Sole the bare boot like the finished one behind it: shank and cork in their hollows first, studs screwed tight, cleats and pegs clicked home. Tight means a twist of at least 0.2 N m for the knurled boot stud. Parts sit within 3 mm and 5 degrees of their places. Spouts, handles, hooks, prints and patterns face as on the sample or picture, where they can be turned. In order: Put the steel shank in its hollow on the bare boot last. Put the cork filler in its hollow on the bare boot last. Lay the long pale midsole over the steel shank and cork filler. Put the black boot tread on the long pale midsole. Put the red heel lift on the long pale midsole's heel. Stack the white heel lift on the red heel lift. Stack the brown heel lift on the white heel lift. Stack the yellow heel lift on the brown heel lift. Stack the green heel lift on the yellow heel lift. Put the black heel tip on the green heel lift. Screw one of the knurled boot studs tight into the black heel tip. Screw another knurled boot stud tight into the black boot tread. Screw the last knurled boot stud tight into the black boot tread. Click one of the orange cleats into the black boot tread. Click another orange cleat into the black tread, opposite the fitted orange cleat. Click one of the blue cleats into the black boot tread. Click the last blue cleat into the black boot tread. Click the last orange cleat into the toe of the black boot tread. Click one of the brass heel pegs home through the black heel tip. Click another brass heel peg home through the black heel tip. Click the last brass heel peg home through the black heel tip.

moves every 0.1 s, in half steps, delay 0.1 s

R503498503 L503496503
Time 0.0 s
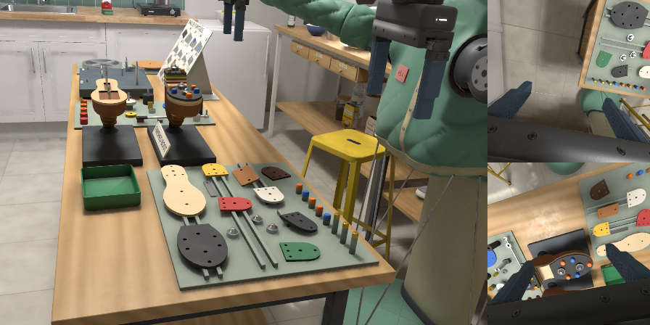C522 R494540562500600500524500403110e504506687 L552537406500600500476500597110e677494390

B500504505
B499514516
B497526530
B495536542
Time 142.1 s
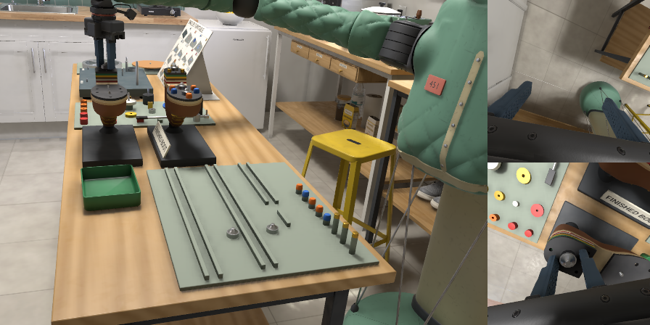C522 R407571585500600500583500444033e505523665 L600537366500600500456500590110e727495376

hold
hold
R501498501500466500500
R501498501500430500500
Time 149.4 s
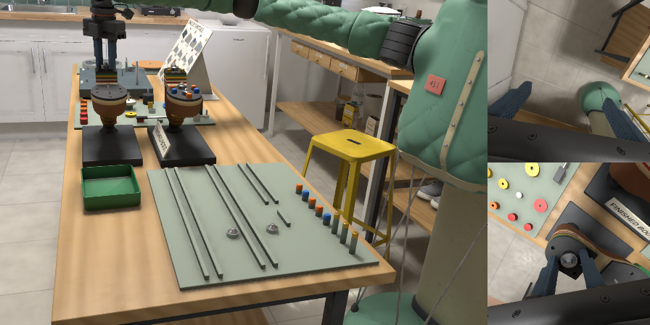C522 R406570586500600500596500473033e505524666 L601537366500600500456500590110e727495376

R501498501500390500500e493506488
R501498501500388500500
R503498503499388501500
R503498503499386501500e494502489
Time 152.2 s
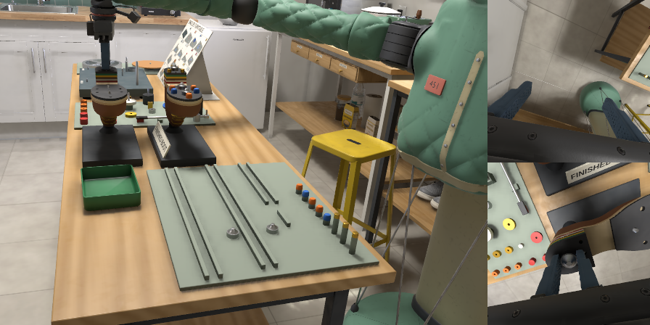C522 R407571586500600500519500402023e505528666 L601537366500600500456500590110e727495376

hold
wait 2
R501498501500534500500
R501498501500570500500
R501498501500594500500
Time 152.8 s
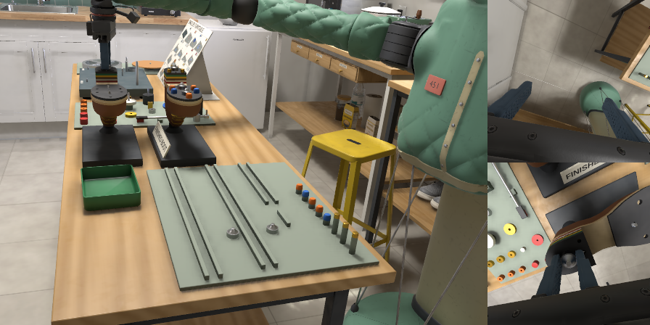C522 R407571586500600500496500400023e505528666 L601537366500600500456500590110e727495376

R501498501500606500500
R501498501500612500500e494494486
R500498503500614500500
R500498503500612500500
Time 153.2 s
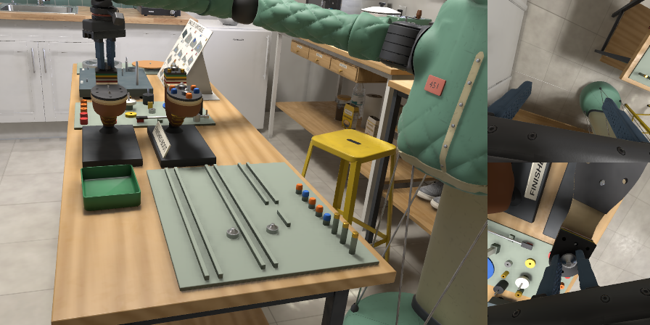C522 R407571586500600500433500425023e505528666 L601537366500600500456500590110e727495376

R500498503500612500500
R503498503500612500500
R503498503500614500500e493494488
R503498503500614500500
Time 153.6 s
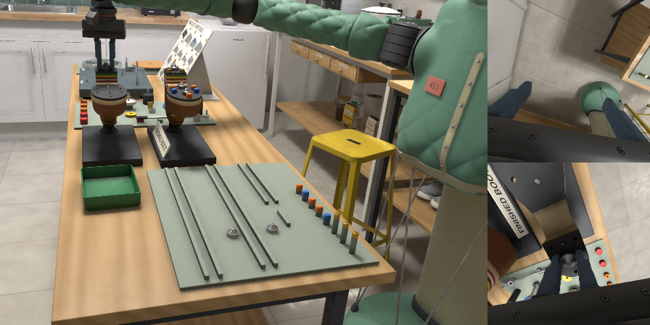C522 R406571586500600500400500507023e505527666 L600537366500600500456500590110e727495376

R503498503500614500500
R503498503499612499500
R503498503499612499500e494494486
R503498503500612500500
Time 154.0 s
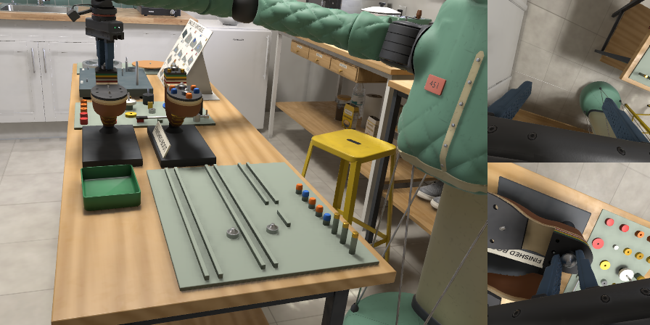C522 R406571586500600499437500578023e505526666 L600537366500600500456500590110e727495376

R503498503501612499500
R501498501500610500500
R501498501500612500500
R501498501500612500500e493498488
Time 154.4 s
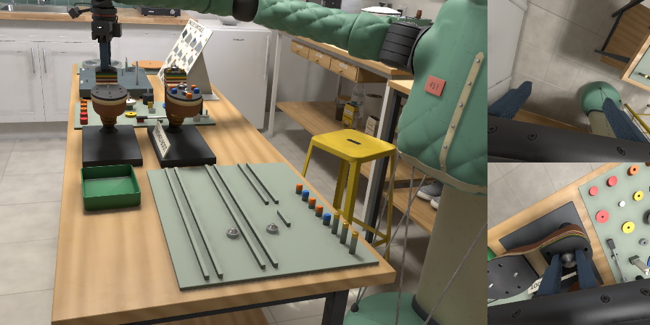C522 R407571586500600500513500599022e505526666 L600537366500600500456500590110e727495376

R501498501500614500500
R501498501499612499500
R503498503499610499500e494496486
R503498503500614500500
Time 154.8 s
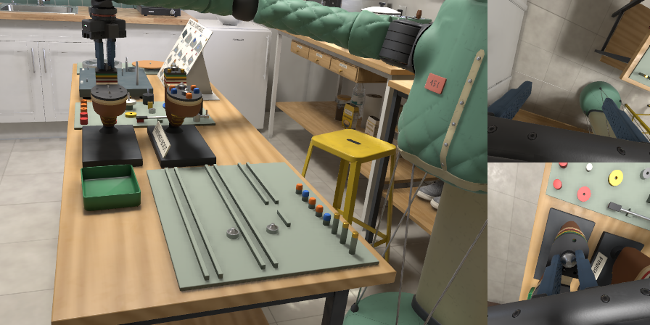C522 R406571586500600500574500567022e505525666 L601537366500600500456500590110e727494376

R503498503500614500500
R501498501500614500500
R501498501500612500500e492496485
R501498501499600499500
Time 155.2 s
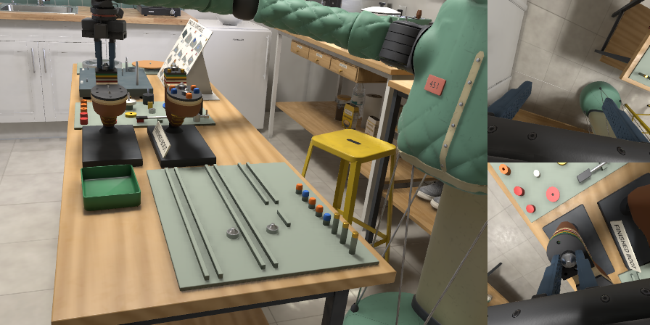C522 R406571586500600500600500491022e505525666 L601537366500600500456500590110e727495376

R503498503499586499511
R503498503500550500500
R503498503500518500500
R501496501
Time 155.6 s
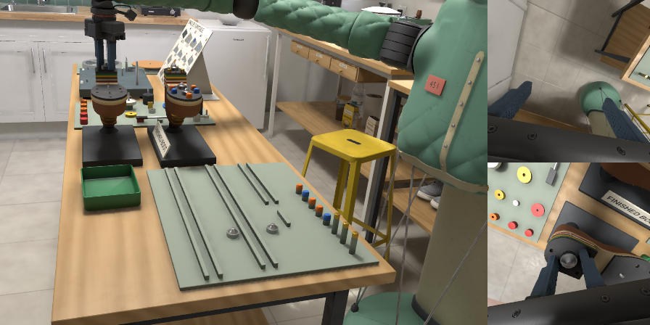C522 R407571586499600500583501444033e505524666 L600537366500600500456500590110e727495376

hold
hold
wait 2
R501498501500466500500
R501496501500430500500
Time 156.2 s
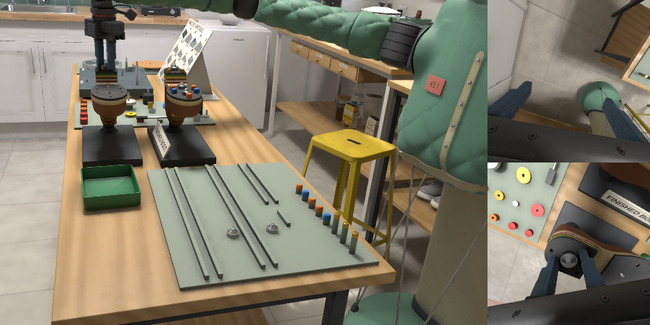C522 R406571586500600500584500446033e505524666 L600537366500600500456500590110e727495376

R503496503500406500500e491502486
R503498503500392500500
R501498501500386500500
R501498501500386500500e492502485
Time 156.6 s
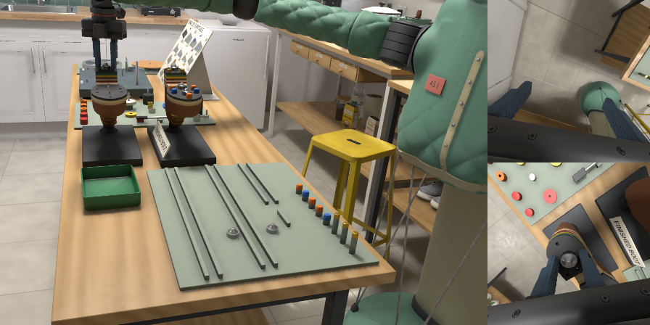C522 R407571586500600500600500503033e505524666 L600537366500600500456500590110e727495376

R501498501500386500500
R501496501499388501500
R503496500499386501500
R501498501500388500500
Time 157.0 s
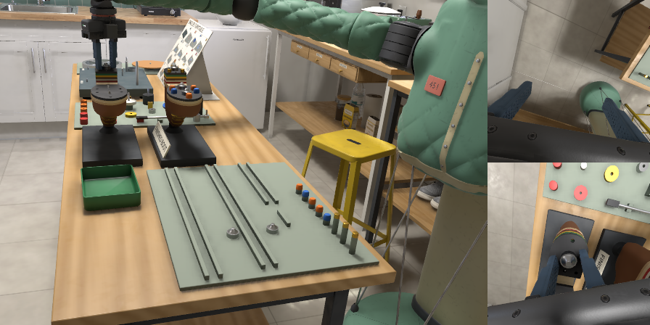C522 R406571586500600499557500582033e505526666 L600537366500600500456500590110e727495376

R501498501501388501500e491504486
R501496501499386501500
R503496503499386501500
R503500503500384500500e493506488
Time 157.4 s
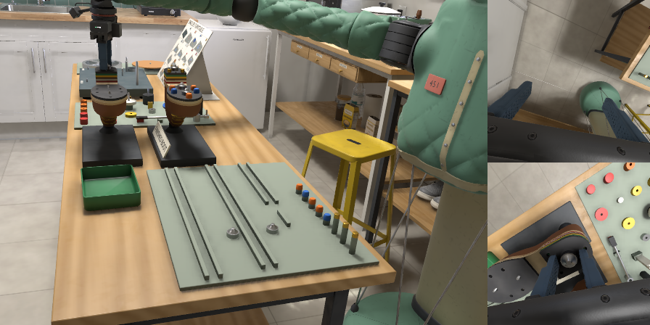C522 R406571586500600499479501598033e505527666 L600537366500600500456500590110e727495376

R501498501500388500500
R501496501500388500500
R501498501500386500500e494504486
R501496501500388500500
